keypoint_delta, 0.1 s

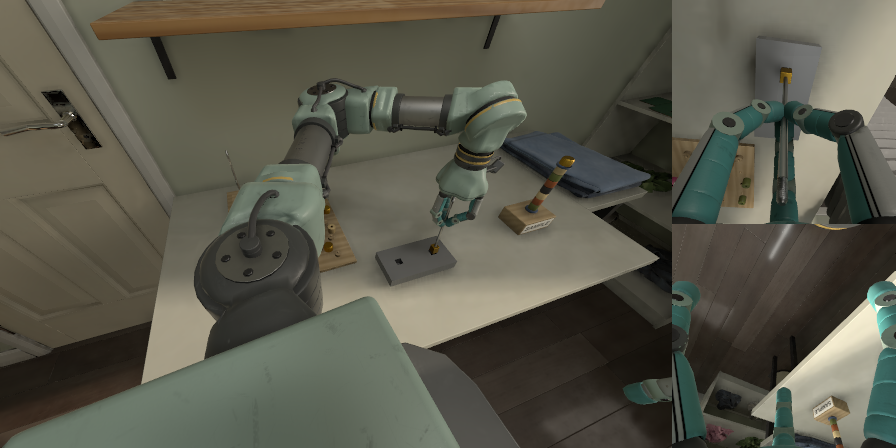R 407 324 50, 0 100 0, -38 0 92, 142, tips 0 -82 147, 71 41 147, -71 41 147. L 245 408 408, 0 100 0, 82 0 -57, 0, tips 0 8 146, 6 -4 146, -8 -4 146. Base. Head 67 46. Camera 551, 0 72 70, 100 0 0

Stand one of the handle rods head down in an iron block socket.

R500500500500500500500500500 L500507500504500497495500504t500486492i481509487m519511487 B500500500 E499500
